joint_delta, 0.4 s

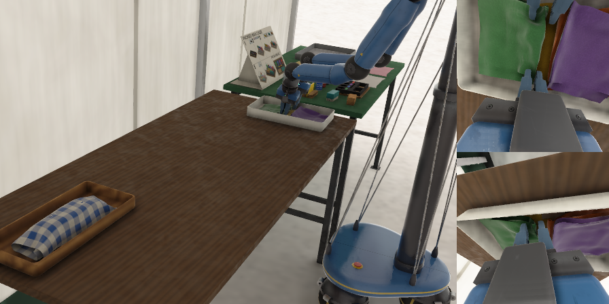R joints -4 12 73 9 -74 93, 546 -153 840, 18 16 -97, -98 3 -18, 23. L joints -23 20 60 14 -65 -74, 547 -36 841, 16 -31 -94, -98 3 -18, 10. Torso joints 803. Base. Camera -76 2245 1632, 33 -86 -40, -92 -39 7

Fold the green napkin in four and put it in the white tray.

R499478554499469506507 L495476563495464515520 B500500500
